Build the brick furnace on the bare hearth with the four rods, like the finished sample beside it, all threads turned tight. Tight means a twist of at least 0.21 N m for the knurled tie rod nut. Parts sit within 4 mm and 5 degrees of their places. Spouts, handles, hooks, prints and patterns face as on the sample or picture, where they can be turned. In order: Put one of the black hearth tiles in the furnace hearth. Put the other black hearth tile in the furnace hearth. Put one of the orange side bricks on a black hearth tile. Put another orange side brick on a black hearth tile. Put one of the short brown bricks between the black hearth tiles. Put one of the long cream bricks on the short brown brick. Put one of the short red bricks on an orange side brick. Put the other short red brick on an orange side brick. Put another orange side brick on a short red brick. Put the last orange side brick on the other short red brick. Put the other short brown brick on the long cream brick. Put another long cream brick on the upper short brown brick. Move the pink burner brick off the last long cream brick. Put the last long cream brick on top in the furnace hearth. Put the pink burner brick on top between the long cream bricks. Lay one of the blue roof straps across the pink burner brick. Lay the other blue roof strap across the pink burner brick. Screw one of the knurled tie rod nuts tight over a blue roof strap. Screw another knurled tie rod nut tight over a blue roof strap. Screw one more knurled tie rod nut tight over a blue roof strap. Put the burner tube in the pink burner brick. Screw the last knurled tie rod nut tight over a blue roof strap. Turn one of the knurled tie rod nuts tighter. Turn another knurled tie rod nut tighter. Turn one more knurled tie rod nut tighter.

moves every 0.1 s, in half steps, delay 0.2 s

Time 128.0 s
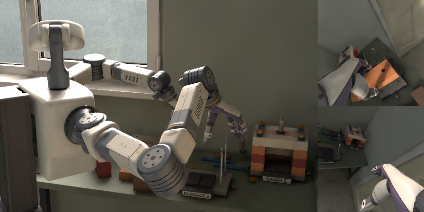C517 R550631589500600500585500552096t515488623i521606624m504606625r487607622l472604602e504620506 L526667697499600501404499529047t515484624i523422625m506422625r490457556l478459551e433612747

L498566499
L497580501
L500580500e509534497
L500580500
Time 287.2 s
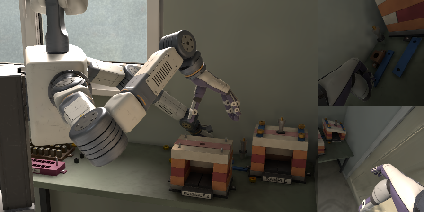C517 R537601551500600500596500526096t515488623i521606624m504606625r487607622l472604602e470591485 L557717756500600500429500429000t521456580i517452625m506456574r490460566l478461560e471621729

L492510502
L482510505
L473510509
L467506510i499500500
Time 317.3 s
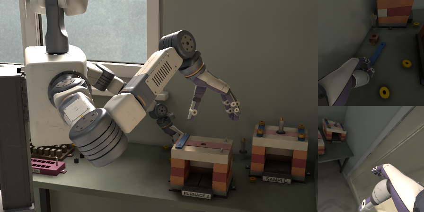C517 R537601551500600500596500526096t515488623i521606624m504606625r487607622l472604602e470591485 L525718759498592461411480459000t533422595i528391621m505460564r491462559l478463554e440624748

L492470504i498502501e493468514
L499458502
L501456498i502498500
L500470500i503497499
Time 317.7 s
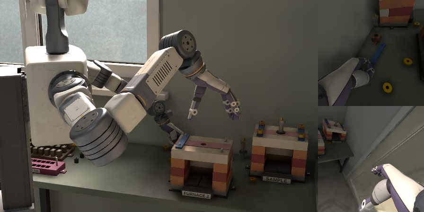C517 R537601551500600500596500526096t515488623i521606624m504606625r487607622l472604602e470591485 L522715761497592461412479458000t533422595i526393622m505460564r491462559l478463554e437621751

hold
hold
hold
L500486500
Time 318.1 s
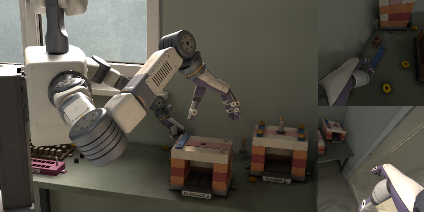C517 R537601551500600500596500526096t515488623i521606624m504606625r487607622l472604602e470591485 L523709761497592461412479458000t533422595i529390621m505460564r491462559l478463554e435617752

L500470500
L500454500
L499448497
L500444500
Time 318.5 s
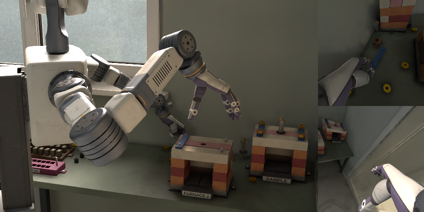C517 R537601551500600500596500526096t515488623i521606624m504606625r487607622l472604602e470591485 L523706762497592461412479458000t533422595i529390621m505460564r491462559l478463554e434615753

L500444500
L500454500
L500466500
L500482500
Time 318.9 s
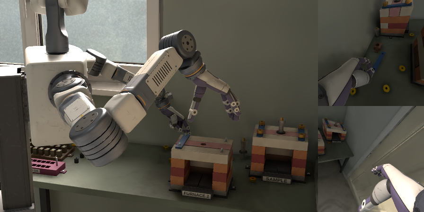C517 R537601551500600500596500526096t515488623i521606624m504606625r487607622l472604602e470591485 L523695761497592461412479458000t533422595i529390621m505460564r491462559l478463554e431609755

hold
hold
hold
Lt499502502i499500500
Lt498516516i496501501m500500502
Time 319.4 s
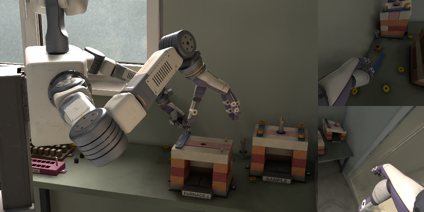C517 R537601551500600500596500526096t515488623i521606624m504606625r487607622l472604602e470591485 L523692761497592461412479458000t533422595i529390621m505460564r491462559l478463554e429607756

Lt494543529i491502502m501499505r500500501l500500501
Lt489568528i491504502m501498507r500499503l500499503
Lt486571513i492504501m501499506r500498506l501500503
Lt487551500i494503501m500498505l501499504
Lt492527496m500498504r500498504
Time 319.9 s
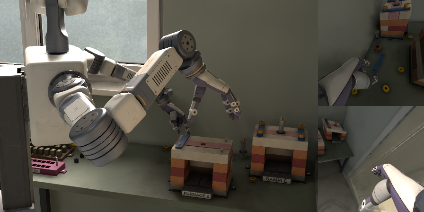C517 R537601551500600500596500526096t515488623i521606624m504606625r487607622l472604602e470591485 L523692761497592461412479458020t528460623i521392623m506459569r491462560l478463555e429607756

Li499500500r500499501l500499502
Lr499499501
hold
Lt500494501i500506501r500500501
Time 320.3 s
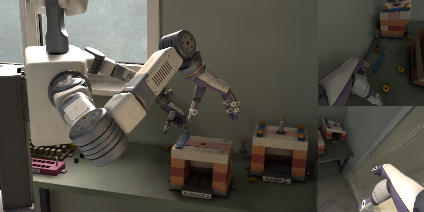C517 R537601551500600500596500526096t515488623i521606624m504606625r487607622l472604602e470591485 L523692761497592461412479458071t515512623i515394624m506456574r491460565l479462559e429607756

L507506500503494499500t500484501i500518498
L517512497506488499500t500485499i500517496
L530522494508480498500t500488495i500515488
L540532493511474498500t500489488i501513485e545496489
L549538491516470498500t501489485i501511489e556500484
